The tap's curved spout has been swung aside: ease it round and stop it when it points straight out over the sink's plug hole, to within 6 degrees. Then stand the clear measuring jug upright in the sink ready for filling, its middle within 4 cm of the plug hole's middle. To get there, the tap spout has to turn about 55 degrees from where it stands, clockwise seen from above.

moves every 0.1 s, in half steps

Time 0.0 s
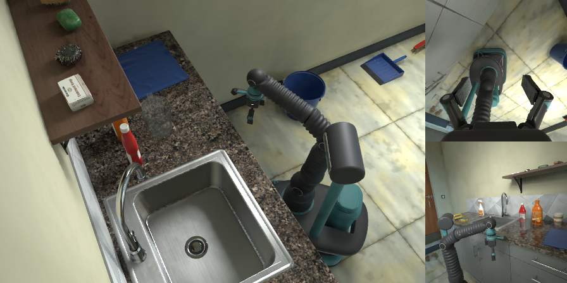C554 R532844531500600500532500595096e605823481

hold
R500496500
R500484500e500484500
R500466500e500466500
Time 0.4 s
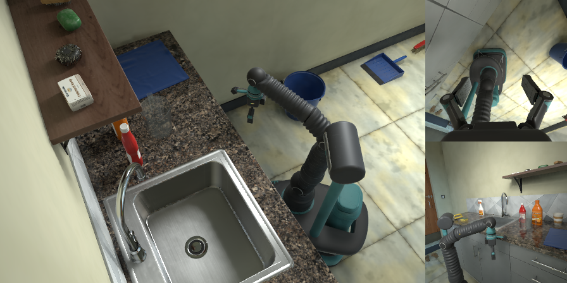C554 R532841531500600500532500595096e605822481

R500452500e498456501
R500448500e497456503
R500452500e498458501
R500458500e500458500
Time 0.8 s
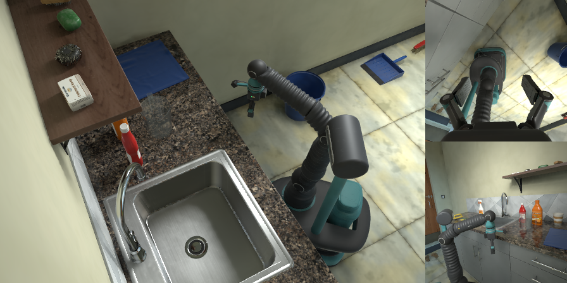C554 R532830531500600500532500595096e604813481

R500458500e500458500
R500460500e500458500
R500460500e500458500
R500466500e503458497
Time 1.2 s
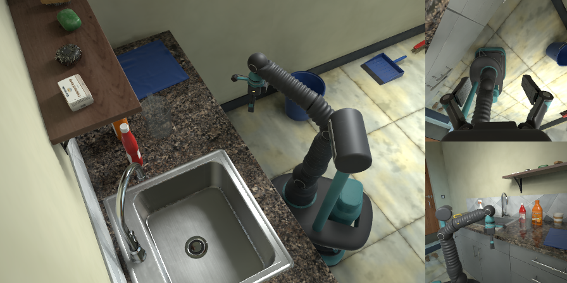C554 R532822531500600500532500595096e604804481

R500478500e505466496
hold
hold
hold
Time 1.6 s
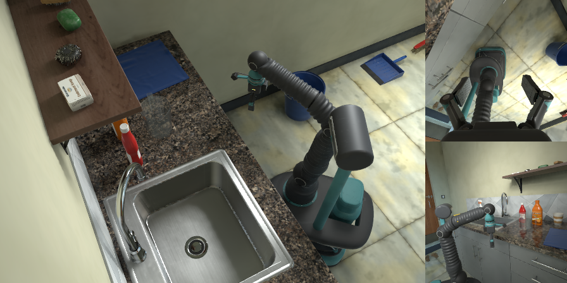C554 R532820531500600500532500595096e605800481

hold
hold
R488492487502494506500
R473484472503488512500
R457474454505482517500
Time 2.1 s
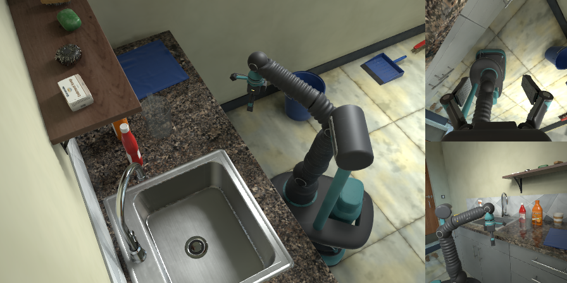C554 R529819528496600501528500596096e606800481

R446468445504478522500
R437464435505476526500
R434462430504474528500
R433460426503474530500
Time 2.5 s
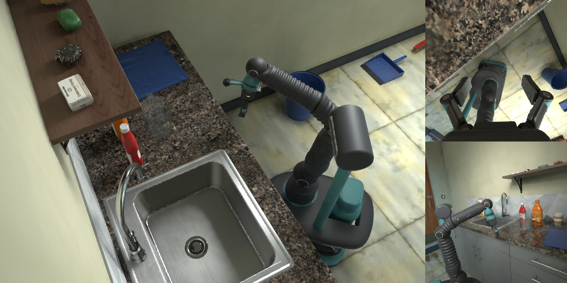C554 R516811515479598503511499599096e608800483

R433458426501474531500
R430458424501474531500
R430458423498474530500
R430458418496474530500
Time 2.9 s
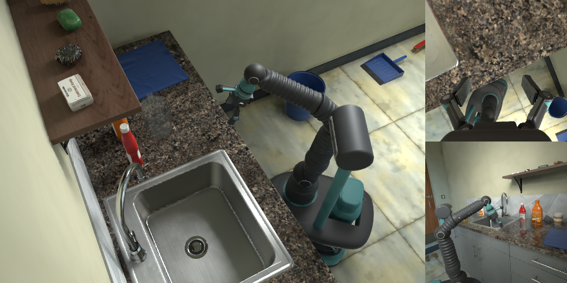C554 R502803499459591499492498600096e607800485

R430458418494474531500
R430458416494476531500
R430458416494476531500
R432456416492478529500
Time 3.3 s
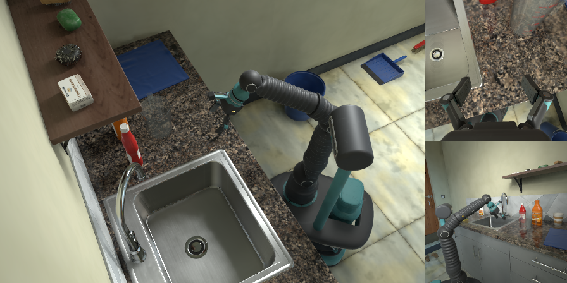C554 R487794481442580487475497597096e602799488

R432458416490480530500
R434460415489480528500
R434460415489480528500
R433460413487482527500
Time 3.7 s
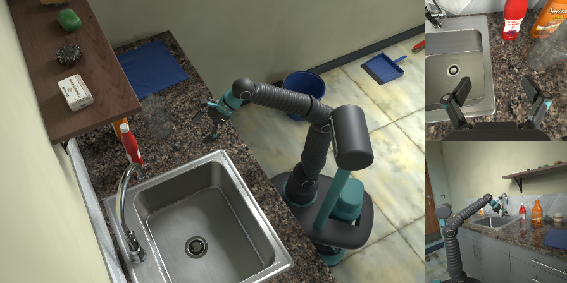C554 R473785463430567473462497592096e594799488

R433460413487482527500
R433460413486484525500
R435462413484484525500
R434464411483484526500
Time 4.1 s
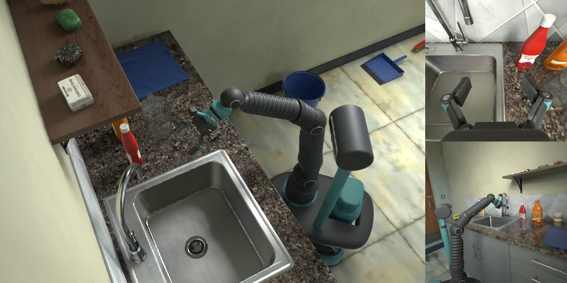C554 R459777445424551459452498587096e583800485

R434464411481486528500
R434468411481488526500
R437470412483488526500
R435478419483490522500
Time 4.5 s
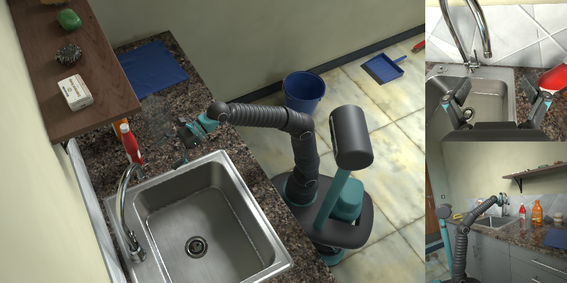C554 R446770426421531447444499583096e571802480

R437484427485492519500
R443492440489494514500
R451498454492496509500
R461502466495498506500
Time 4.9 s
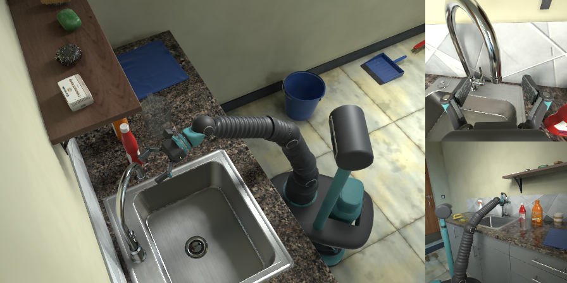C554 R434768412421520441440500580096e557807474

R470504475
R484502488
hold
hold
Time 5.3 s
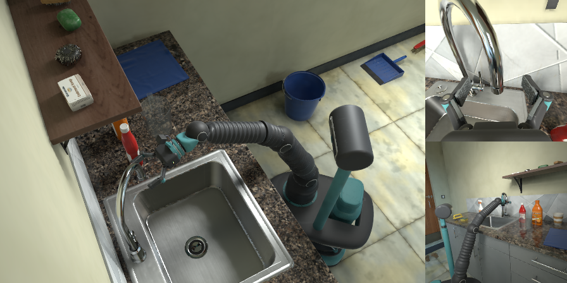C554 R430768409421518441440500580096e553809472

hold
R498496501498500501460
R496492499498500501460
R496494499500500500460
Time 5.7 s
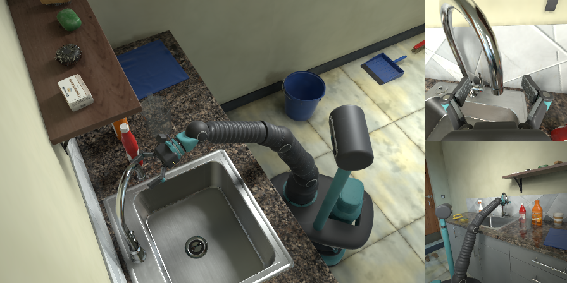C554 R430767409421517441440500580096e552809472

hold
hold
R501500502500500500460
R501500502500500500460
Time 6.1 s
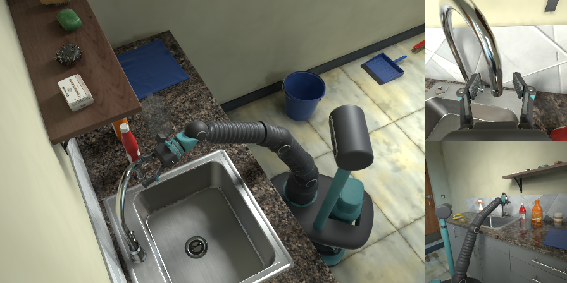C554 R430767409421517441440500580057e551810471

R500500500500500500460
R500500500
hold
hold
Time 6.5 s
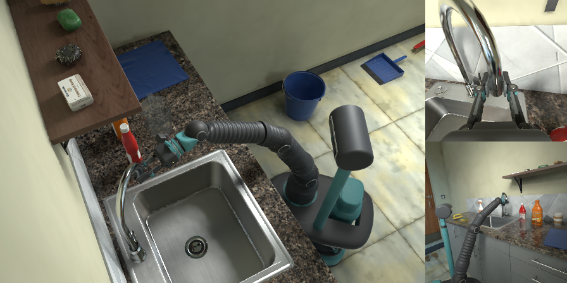C554 R430767409421518441440500580022e551810471

R504500499
R512498499
R524498495
R539498491
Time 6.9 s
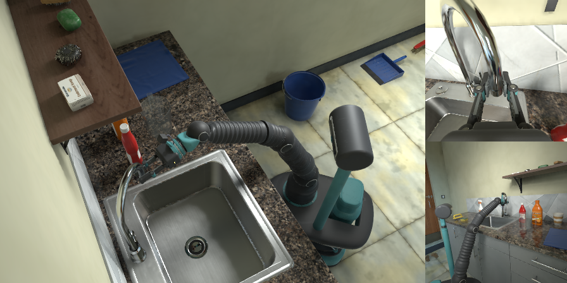C554 R432767409421517441441500580022e554808472

R552498487
R557498481500500500500
R558498477
R559500473
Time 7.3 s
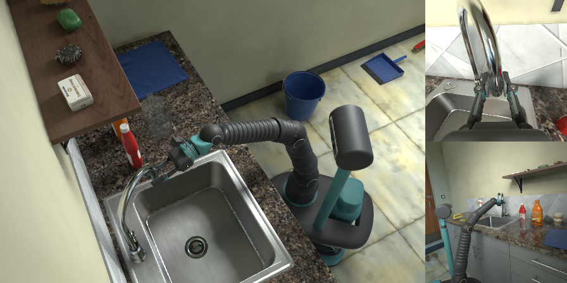C554 R443767405421517442441500581022e566804474

R558500469
R555500465
R550500463
R547500459500500500500
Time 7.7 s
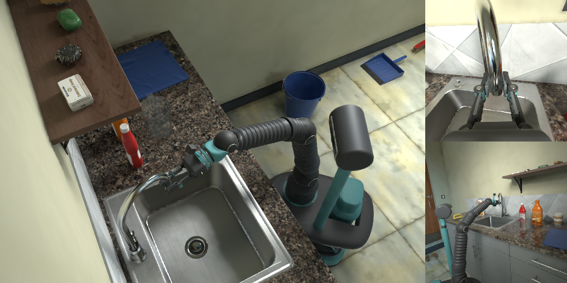C554 R454767398420517442441500581022e574802475

R543500456
R539498455
R532498459
R525498464
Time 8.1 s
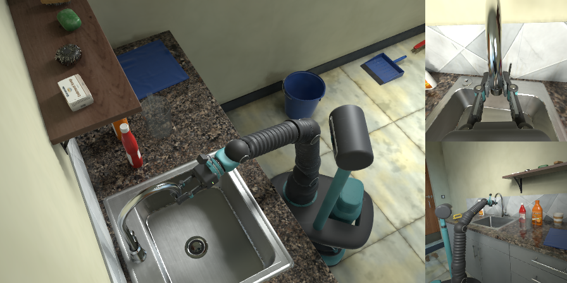C554 R462767389420517443442500581022e577801474

R518500470
R513500480
R510500485500498500536
R506500492
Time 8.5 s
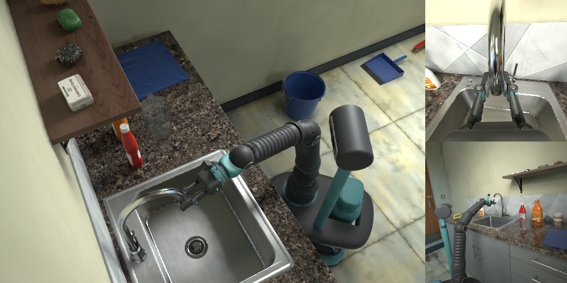C554 R465767384420517443442500581022e577801473

R505500494
hold
hold
hold
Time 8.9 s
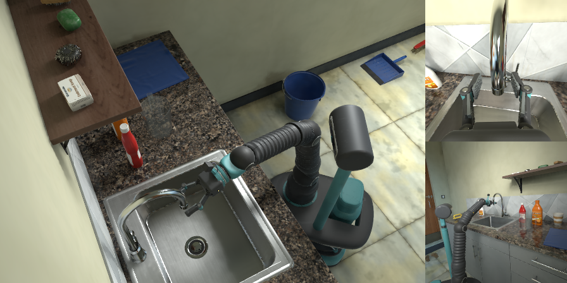C554 R466767383420517442441500581058e577801473

hold
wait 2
R517496514
R534492532501502498500
R552486556503504495500
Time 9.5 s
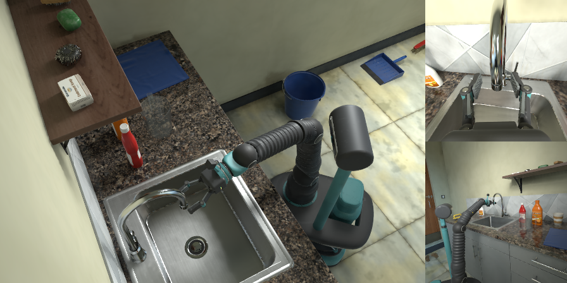C554 R469766387420518442442500581058e581801476

R552492572505508490500
R539492593508514485500
R516500606510520483500
R493506612509524481500
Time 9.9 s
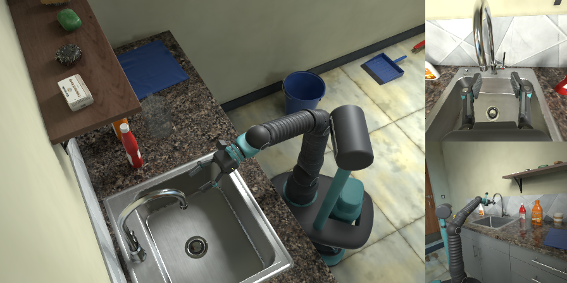C554 R477765405417527451449501586058e590799484

R481508614509526481500
R470510611507528481500
R463508611506530484500
R461510609504530484500
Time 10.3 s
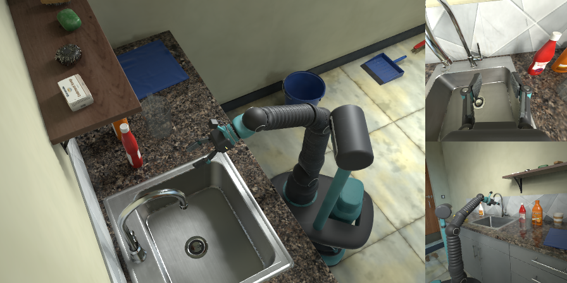C554 R472767429414540469467502594058e591799485

R461512609502530485500
R461514609502532485500
R459514610502532485500
R461516609502532485500
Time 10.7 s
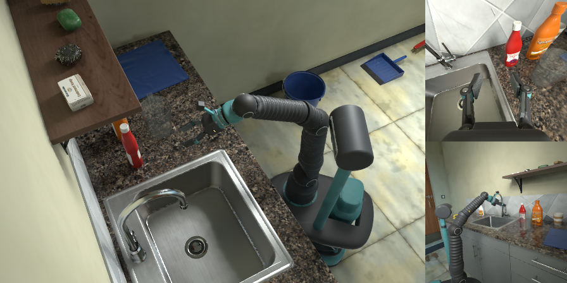C554 R464770451414550488488504599058e586799485

R462518611500532485500
R463518611500530485500
R463518611500530487500
R465518610499532488500
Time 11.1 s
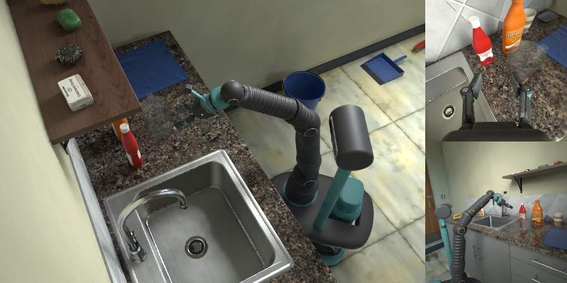C554 R457773474419558505509504599058e577800485

R467520609497530488500
R469520603497528490500
R471518594500526492500
R475516580500522494500
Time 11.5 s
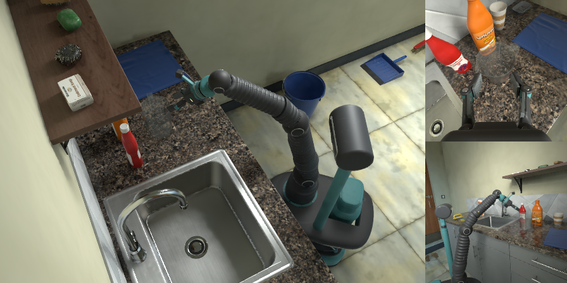C554 R451777496426564519529505596058e567803487

R480516568498518494500
R488510551499514496500
R488508537499510498500
R494504521500506500500
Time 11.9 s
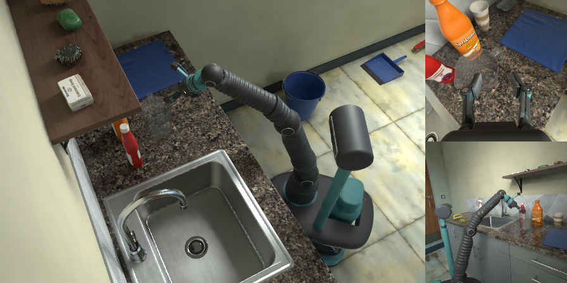C554 R447779507430567526539505592058e560805489

hold
hold
hold
R490510503
